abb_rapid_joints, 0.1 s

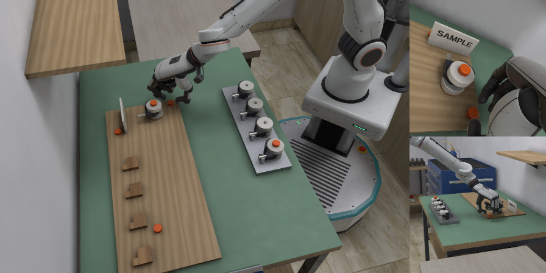R joints 44 19 108 -55 27 60, 492 -478 23, 1 -4 -100, 32 -95 5, 17, tips 24 40 155, 24 94 157, 9 62 105, -14 57 94, -30 55 84. Torso joints 384. Base. Camera 1125 85 827, -53 -36 -77, -55 84 -1
MoveAbsJ [43.6,19.0,108.2,-54.6,27.3,60.1], vmax, fine, tool0;
g_MoveTo 17.0;
Set_thumb [24.4,39.7,154.7];
Set_index [24.2,94.3,156.8];
Set_middle [8.5,61.7,105.3];
Set_ring [-13.9,56.9,94.0];
Set_little [-30.0,55.3,84.4];
Set_torso [383.9];
Set_base [0.0,0.0,0.0];

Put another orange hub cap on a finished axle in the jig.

MoveAbsJ [43.6,19.6,108.0,-55.1,27.0,60.9], vmax, fine, tool0;
g_MoveTo 16.8;
Set_thumb [24.3,39.8,154.7];
Set_index [24.2,93.3,156.7];
Set_middle [8.4,62.0,105.4];
Set_ring [-13.9,56.9,93.7];
Set_little [-30.0,56.1,83.6];
